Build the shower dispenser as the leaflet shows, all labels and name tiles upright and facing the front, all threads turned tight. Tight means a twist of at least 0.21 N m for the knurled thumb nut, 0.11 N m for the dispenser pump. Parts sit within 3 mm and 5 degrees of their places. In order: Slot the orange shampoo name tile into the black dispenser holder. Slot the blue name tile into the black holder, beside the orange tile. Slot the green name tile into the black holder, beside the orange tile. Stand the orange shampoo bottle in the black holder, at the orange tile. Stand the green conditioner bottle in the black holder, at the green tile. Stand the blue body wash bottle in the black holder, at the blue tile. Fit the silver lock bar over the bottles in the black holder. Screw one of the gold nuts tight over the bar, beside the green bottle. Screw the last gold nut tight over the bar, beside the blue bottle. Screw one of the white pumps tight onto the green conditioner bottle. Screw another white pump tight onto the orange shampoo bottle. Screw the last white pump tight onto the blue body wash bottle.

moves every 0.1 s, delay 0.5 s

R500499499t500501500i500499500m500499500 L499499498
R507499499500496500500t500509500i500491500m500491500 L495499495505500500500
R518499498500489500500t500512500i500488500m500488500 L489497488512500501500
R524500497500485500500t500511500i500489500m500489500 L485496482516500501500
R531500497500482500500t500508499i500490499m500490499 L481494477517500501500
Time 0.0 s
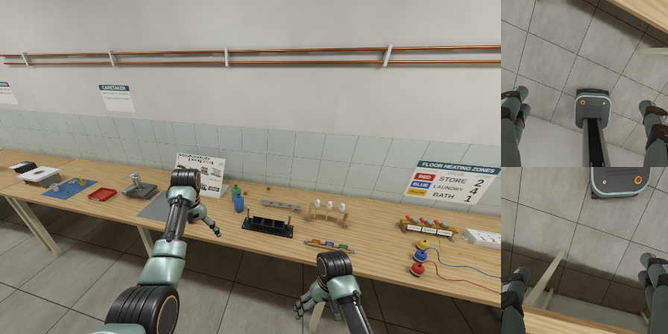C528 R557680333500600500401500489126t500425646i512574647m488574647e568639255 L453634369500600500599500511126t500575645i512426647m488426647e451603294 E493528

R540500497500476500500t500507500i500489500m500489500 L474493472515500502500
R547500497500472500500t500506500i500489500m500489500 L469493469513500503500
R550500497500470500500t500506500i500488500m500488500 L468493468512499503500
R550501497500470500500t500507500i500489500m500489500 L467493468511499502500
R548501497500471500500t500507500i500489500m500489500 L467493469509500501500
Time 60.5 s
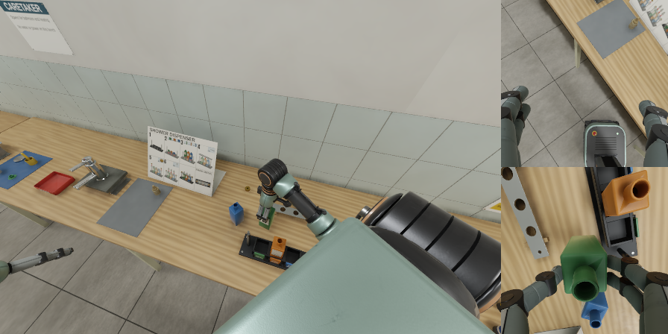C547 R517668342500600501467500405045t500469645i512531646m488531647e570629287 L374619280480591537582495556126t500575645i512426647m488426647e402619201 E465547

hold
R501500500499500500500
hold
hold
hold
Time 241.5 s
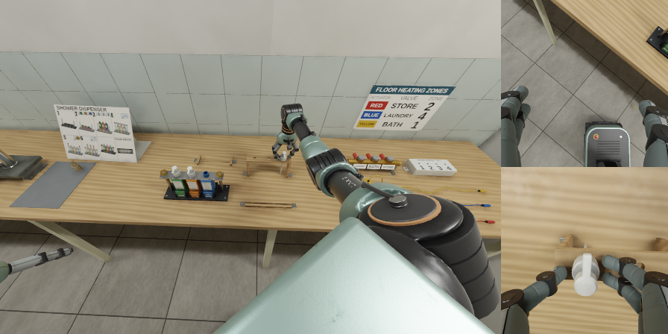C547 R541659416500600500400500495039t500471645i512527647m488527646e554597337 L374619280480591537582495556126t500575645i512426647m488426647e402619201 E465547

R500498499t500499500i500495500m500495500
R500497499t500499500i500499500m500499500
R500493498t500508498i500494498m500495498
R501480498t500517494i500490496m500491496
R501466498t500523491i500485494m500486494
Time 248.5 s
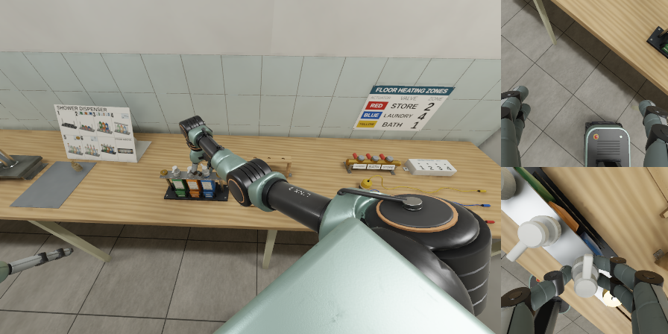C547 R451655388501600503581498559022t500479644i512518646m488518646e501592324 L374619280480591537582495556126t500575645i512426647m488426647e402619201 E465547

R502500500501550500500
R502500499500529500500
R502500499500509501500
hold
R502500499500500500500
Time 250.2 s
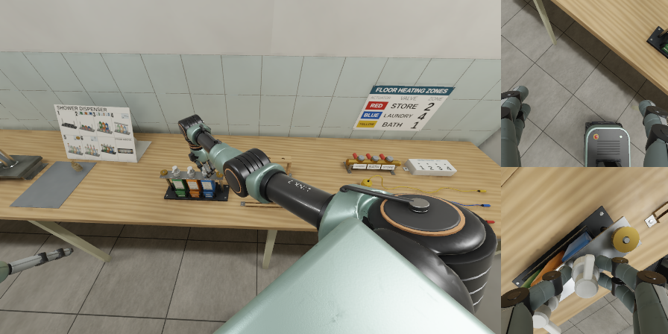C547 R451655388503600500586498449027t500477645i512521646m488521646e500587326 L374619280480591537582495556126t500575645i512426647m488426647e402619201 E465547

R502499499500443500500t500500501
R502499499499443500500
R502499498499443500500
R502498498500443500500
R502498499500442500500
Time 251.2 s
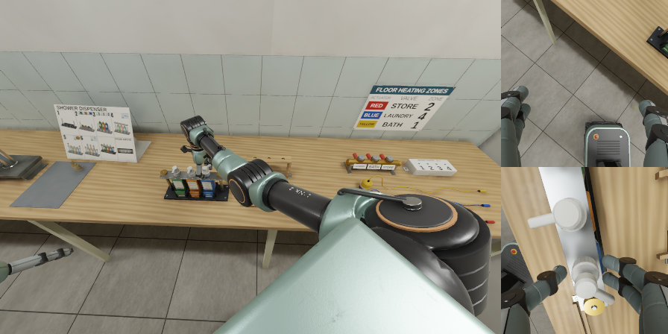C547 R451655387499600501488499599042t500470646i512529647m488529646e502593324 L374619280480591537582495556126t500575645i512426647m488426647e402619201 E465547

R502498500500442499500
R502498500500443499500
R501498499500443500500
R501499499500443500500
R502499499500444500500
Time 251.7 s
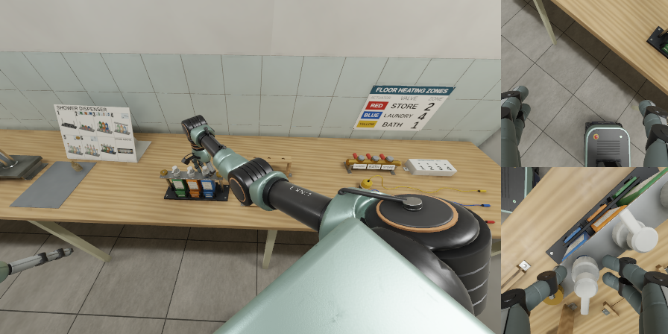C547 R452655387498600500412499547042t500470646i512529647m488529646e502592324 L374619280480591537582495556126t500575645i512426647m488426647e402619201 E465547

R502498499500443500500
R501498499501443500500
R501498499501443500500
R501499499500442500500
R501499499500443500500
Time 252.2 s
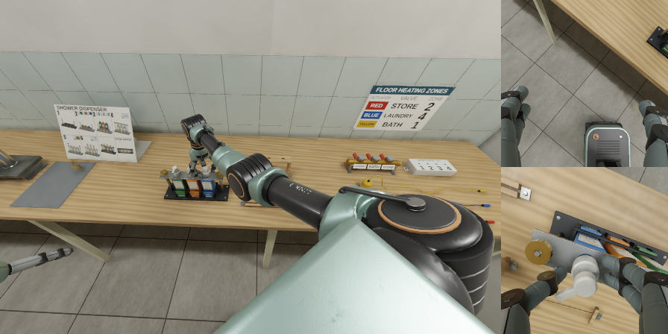C547 R452655388500600499416499446042t500470646i512529647m488529646e501590326 L374619280480591537582495556126t500575645i512426647m488426647e402619201 E465547

R501498499500444501500
R501498498500461501500
R502499498500483500500
R502499498
hold
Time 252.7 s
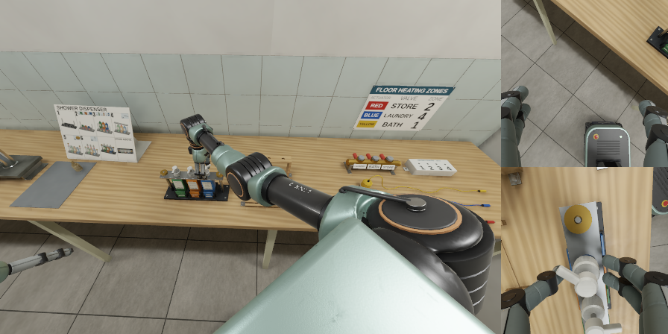C547 R451655388500600500518500402042t500470646i512529647m488529646e501589326 L374619280480591537582495556126t500575645i512426647m488426647e402619201 E465547

hold
hold
hold
R503499499
hold
hold
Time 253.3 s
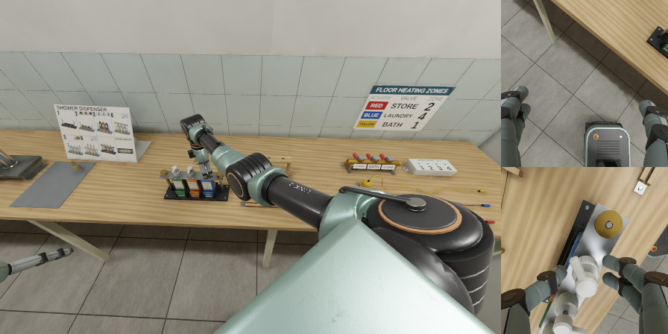C547 R451655388500600500542500409042t500470646i512529647m488529646e501590325 L374619280480591537582495556126t500575645i512426647m488426647e402619201 E465547

Rt500502500i500498500m500499501
R501498498500501500500t500506500i500495500m500496501
hold
Rt500506500i500495500m500495500
Rt500506500i500495500m500494500
Rt500506500i500495500m500494500
Rt500506500i500495500m500494500
R502499498500503500500t500501500i500498500m500499500
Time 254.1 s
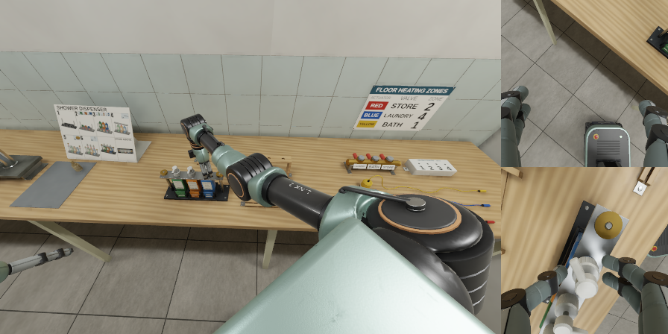C547 R451655388500600500542500409036t500473646i512526647m488528647e501590325 L374619280480591537582495556126t500575645i512426647m488426647e402619201 E465547

R502499499500523500500t500509496i500494498m500493497
R502500499500545500500t500517493i500489496m500487495
R502499499501555500500t500523490i500484494m500482494
R503499498501557500500m500483494
R503499498500556501500i500484494
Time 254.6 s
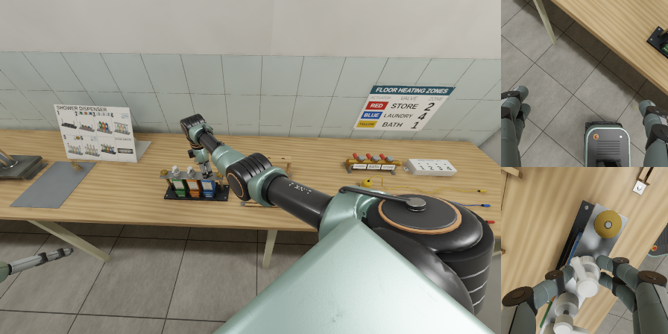C547 R451655388500600500541500409025t500479646i512521647m488522647e501590325 L374619280480591537582495556126t500575645i512426647m488426647e402619201 E465547

R503499498500557501500
R502499498500557500500
R501499498500557500500
R501499498500556500500
R502499498500556500500
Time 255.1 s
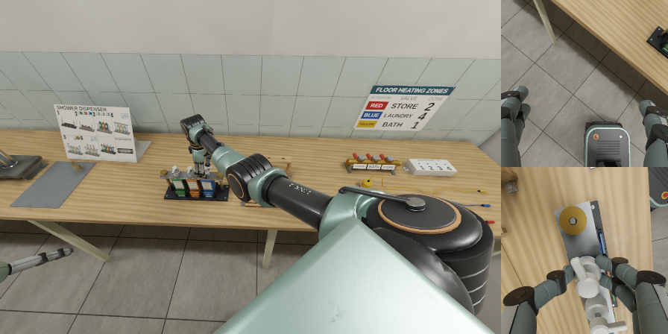C547 R452655388500600500457500410022t500482645i512520646m488521646e502591325 L374619280480591537582495556126t500575645i512426647m488426647e402619201 E465547

R502499498500557500500
R502499498500556500500
R501499499500557500500
R501499499500557500500
R501499499501558500500
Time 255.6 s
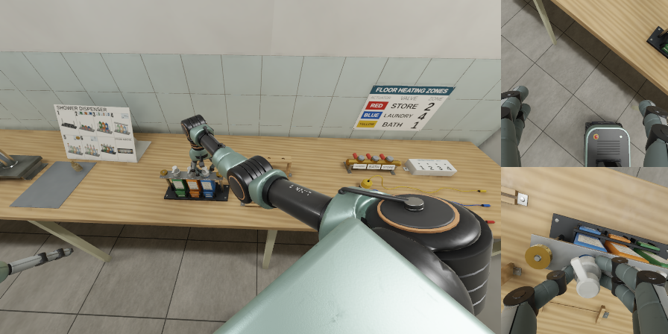C547 R452655387500600500400500494022t500482645i512520646m488521646e502592325 L374619280480591537582495556126t500575645i512426647m488426647e402619201 E465547

R501499499501557500500
R502499500500557500500
R502499500500557501500
R502499500500557501500
R502499500500556500500
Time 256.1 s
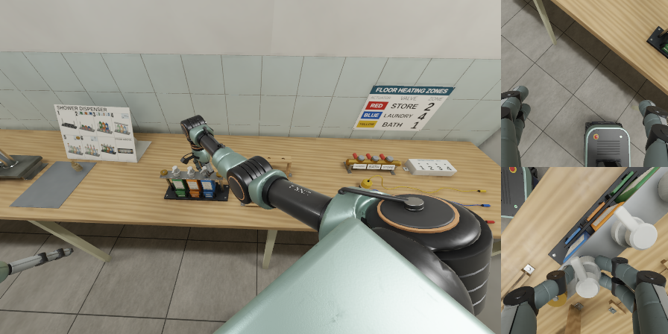C547 R452655387500600500446500584022t500481645i512520646m488521646e501592324 L374619280480591537582495556126t500575645i512426647m488426647e402619201 E465547

R501499500500557500500
R501499500500558500500
R501499500500557500500
R502499499500557500500
R502499499500556501500
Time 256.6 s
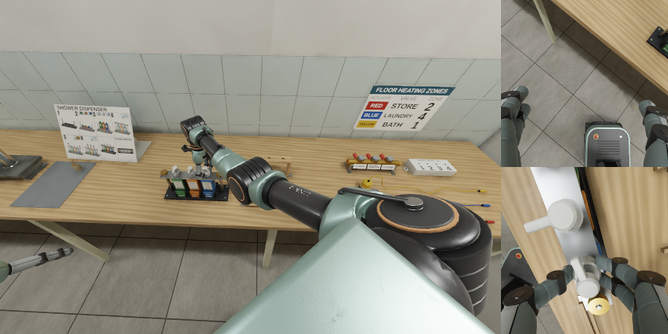C547 R451655387500600500547500588022t500481645i512520646m488521646e501591325 L374619280480591537582495556126t500575645i512426647m488426647e402619201 E465547

R502499499500558501500
R502499499500557500500
R502499499500540500500
R501499499500518500500
hold
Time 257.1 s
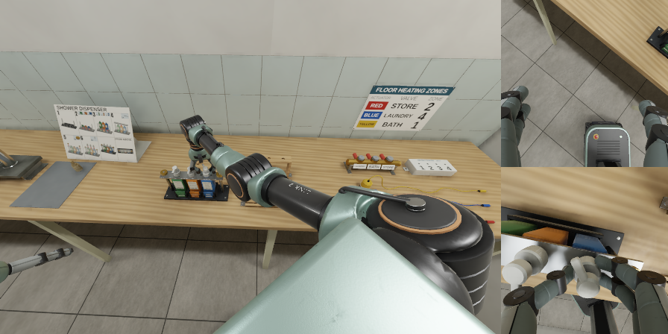C547 R451656387500600500600500490022t500481645i512520646m488521646e501590325 L374619280480591537582495556126t500575645i512426647m488426647e402619201 E465547

hold
R502498498t500519492i500486495m500485495
Rt500509497i500493498m500493498
Rt500499500i500501500m500501500
R502499499500496500500t500498500i500502500m500502500
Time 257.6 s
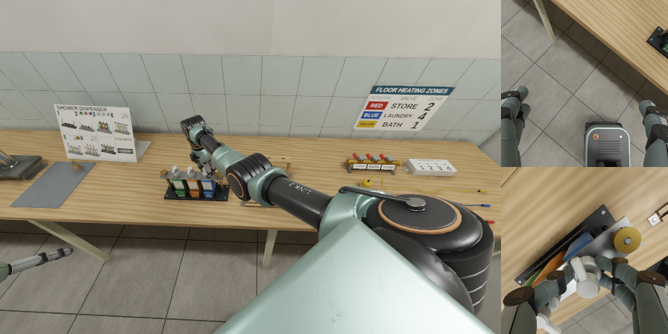C547 R451656388500600500577500437022t500481645i512520646m488521646e501589326 L374619280480591537582495556126t500575645i512426647m488426647e402619201 E465547

R501499498500477500500t500497500i500503500m500503500
R501499498500457500500t500497500i500504500m500504500
R502498498500449500500t500491500i500508500m500507500
R502498498500445500500i500506500m500505500
R502499498500445501500
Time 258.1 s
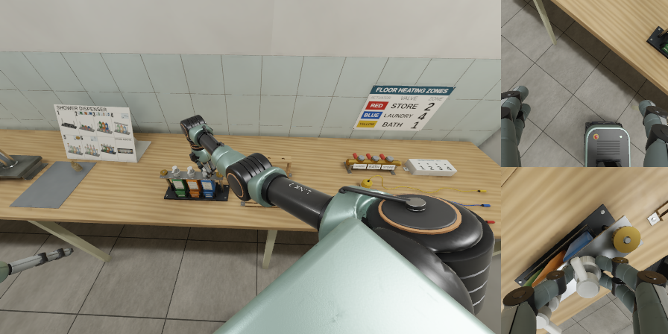C547 R451655388500600500578500438025t500480646i512521646m488522647e501589325 L374619280480591537582495556126t500575645i512426647m488426647e402619201 E465547

R502499498500446501500
R503499498500447500500
R502499497500446500500
R502499498500445500500
R502498498500445500500
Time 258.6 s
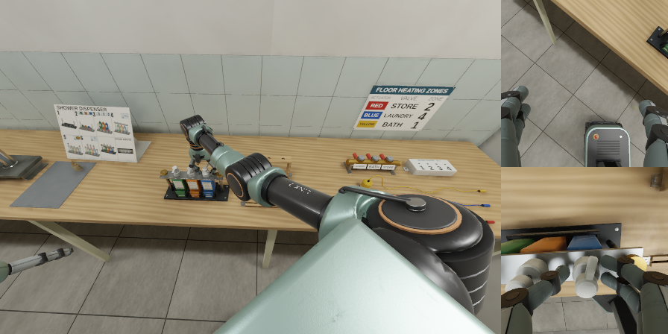C547 R451655387500600500599500516040t500471646i512528646m488528647e501590325 L374619280480591537582495556126t500575645i512426647m488426647e402619201 E465547

R503498499500445500500
R503499499500446500500
R503498499500446500500
R502498499500446500500
R502499499500445500500
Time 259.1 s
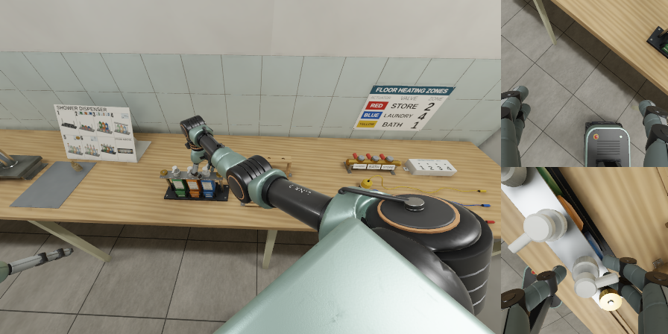C547 R451656387500600500538500592042t500470646i512529646m488529647e501591325 L374619280480591537582495556126t500575645i512426647m488426647e402619201 E465547

R502499499500450500500
R502499499500468500500
R502499499500488501500
hold
R502499499500500500500
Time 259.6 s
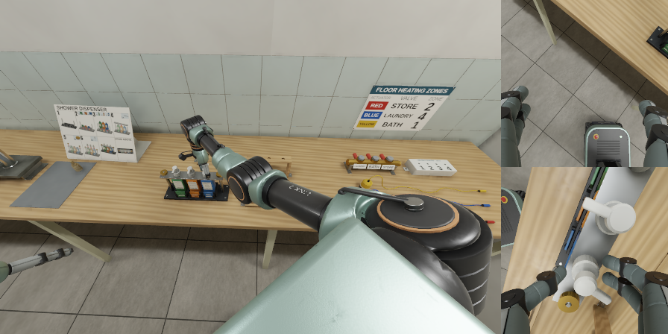C547 R452655387500600500434500575042t500470646i512529646m488529647e501592324 L374619280480591537582495556126t500575645i512426647m488426647e402619201 E465547

hold
hold
Rt500505500i500496500m500496500
R502498499500501500500m500495500
Rt500505500i500496500m500495500
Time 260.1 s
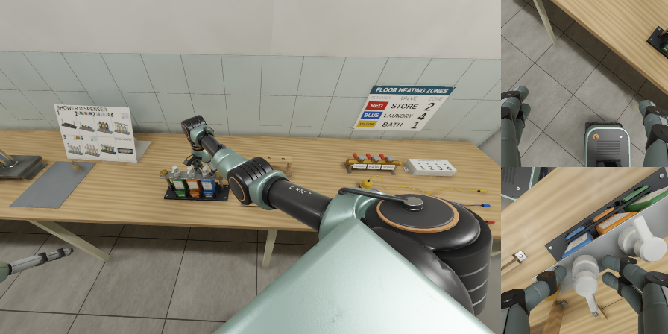C547 R452655387500600500415500553042t500470646i512529646m488529647e502592324 L374619280480591537582495556126t500575645i512426647m488426647e402619201 E465547

R502499499500500500500t500506500i500496500m500495500
Rt500505500i500496500m500495500
Rt500505500i500496500m500495500
Rt500506500i500496500m500495500
R501498499500503500500t500501500i500496500m500495500
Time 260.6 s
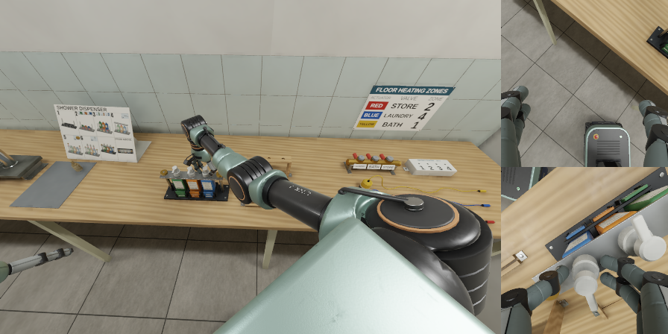C547 R452655387500600500415500553033t500475646i512525646m488524647e502592325 L374619280480591537582495556126t500575645i512426647m488426647e402619201 E465547

R501498498500523500500t500506498i500497499m500496499
R501499498500544500500t500515494i500489497m500489496
R502499498500554501500t500525488i500483494m500482493
R501499498501556501500t500527487i500481493m500480492
R501499498500556500500i500480492m500479491
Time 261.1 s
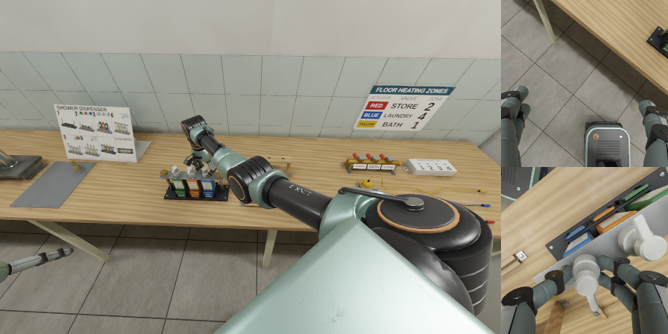C547 R452655387500600500416500555025t500479646i512522647m488520647e501591325 L374619280480591537582495556126t500575645i512426647m488426647e402619201 E465547

R501499498500556500500
R501499498500555500500
R501498499500555500500m500480492
R501498499500556500500
R501499499500556500500
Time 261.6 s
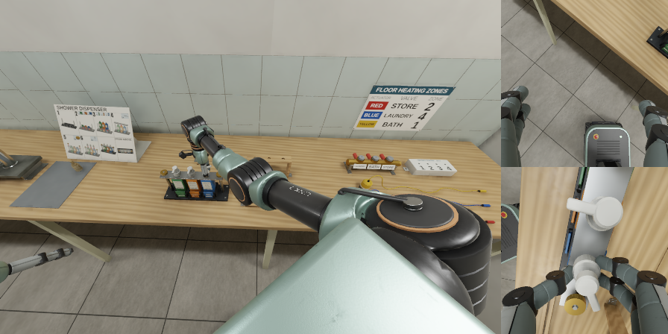C547 R452656387500600500506500600021t500481645i512520646m488518646e502592324 L374619280480591537582495556126t500575645i512426647m488426647e402619201 E465547

R501499499500555500500
R501499499500554501500
R501499499500547501500
R501499499500537500500
R501498499500533500500
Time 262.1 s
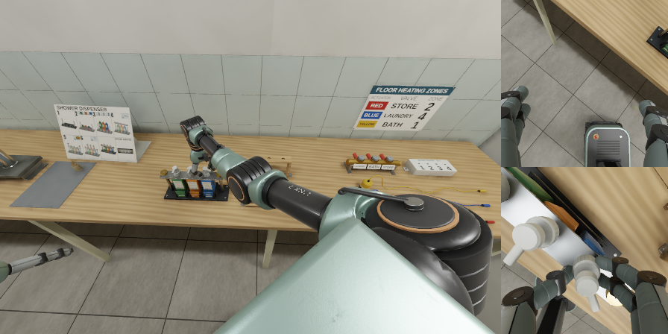C547 R451656387500600500584500554021t500481645i512520646m488518646e501591325 L374619280480591537582495556126t500575645i512426647m488426647e402619201 E465547

R501498499500530500500
R502498499500519500500
R502498499
hold
hold
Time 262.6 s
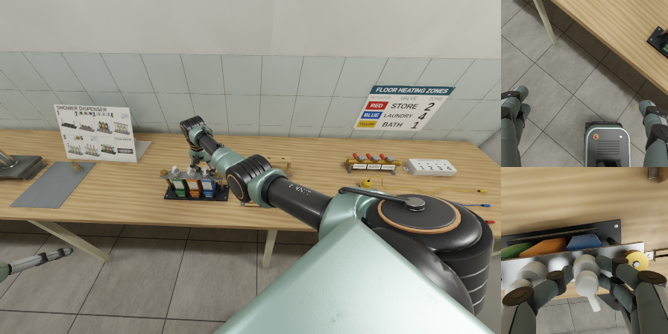C547 R451656387500600500595500470021t500481645i512520646m488518646e501590325 L374619280480591537582495556126t500575645i512426647m488426647e402619201 E465547

R502498499501502501500t500514495i500490497m500489497
Rt500501500i500499500m500499500
R502498499500501500500t500498500i500501500m500501500
R502496499t500497500i500503500m500502500
R501485498t500497499i500504499m500503499
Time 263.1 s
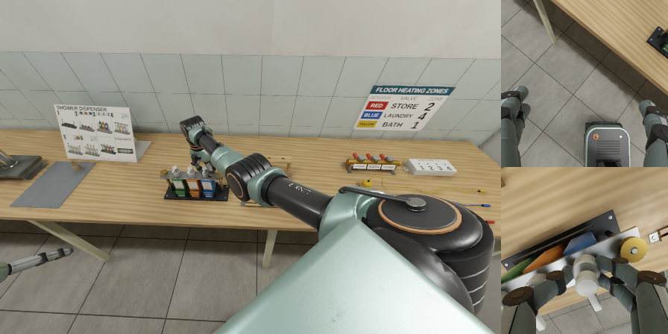C547 R451656387500600500592500460021t500481645i512520646m488519646e501590325 L374619280480591537582495556126t500575645i512426647m488426647e402619201 E465547

R501472497t500492500i500508500m500508500
R501465492t500487500i500512501m500513500
R502462485t500489500i500509501m500511500
R501466475
R500474467500500500500
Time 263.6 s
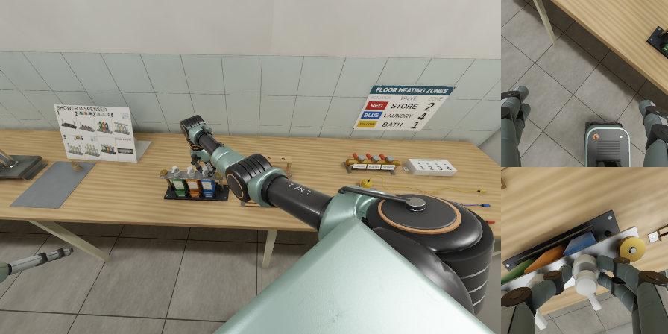C547 R451653387500600500591500459028t500477645i512523646m488521647e501591325 L374619280480591537582495556126t500575645i512426647m488426647e402619201 E465547

R499484463502499502500
R500494465505499504500
R501499466506500505500
R501499471506501505500
R501499483504500503500
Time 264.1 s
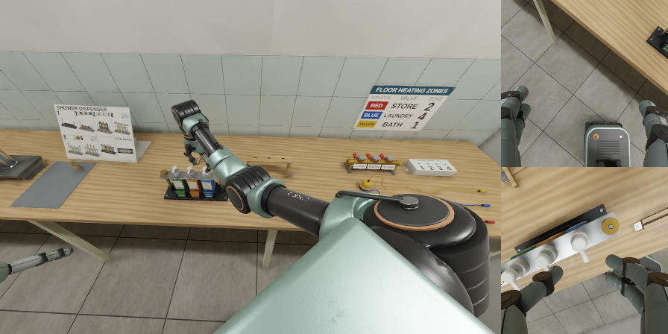C547 R451636377500600501591501459051t500465645i512533647m488534647e500599318 L374619280480591537582495556126t500575645i512426647m488426647e402619201 E465547

hold
hold
hold
hold
R502498499
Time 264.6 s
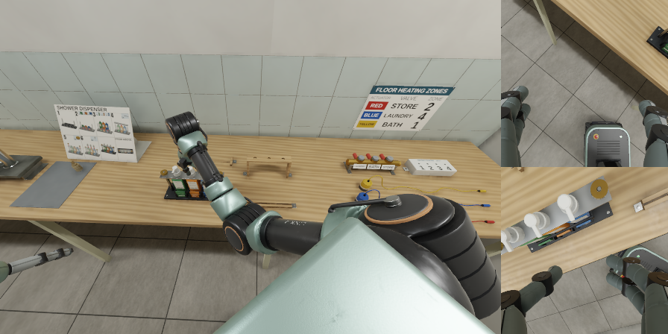C547 R450634362492599511591512460052t500465645i512534647m488534647e499612300 L374619280480591537582495556126t500575645i512426647m488426647e402619201 E465547

R502498499
hold
hold
hold
hold
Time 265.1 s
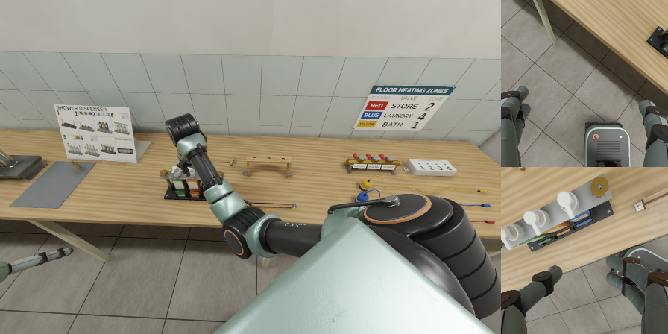C547 R450634362492599510591512460052t500465645i512534647m488534647e499611300 L374619280480591537582495556126t500575645i512426647m488426647e402619201 E465547

hold
hold
hold
hold
hold
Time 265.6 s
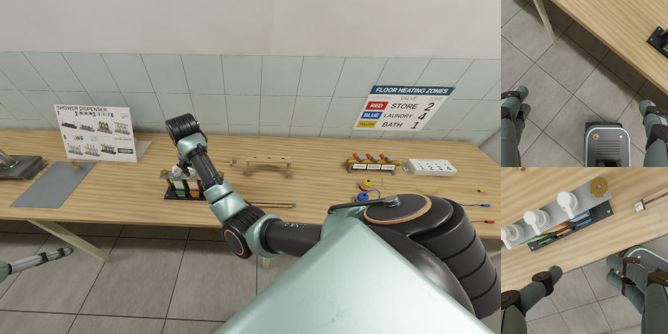C547 R450634362492599510591512460052t500465645i512534647m488534647e499611300 L374619280480591537582495556126t500575645i512426647m488426647e402619201 E465547

hold
hold
hold
hold
hold
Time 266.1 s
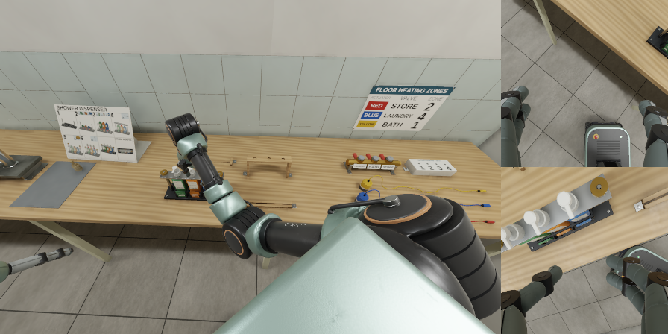C547 R450634362492599510591512460052t500465645i512534647m488534647e499611300 L374619280480591537582495556126t500575645i512426647m488426647e402619201 E465547

done
